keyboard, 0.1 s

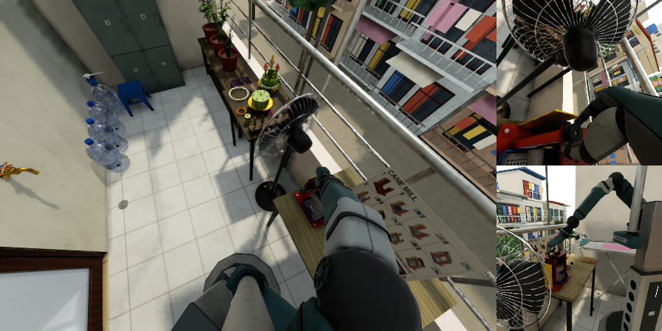R 315 694 295, 22 97 -4, 22 -1 97, 19, tips 16 23 125, 15 70 126, 6 44 74. Base. Head 125 61. Camera 895, 0 87 49, 100 0 0

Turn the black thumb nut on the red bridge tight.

> q4 l4
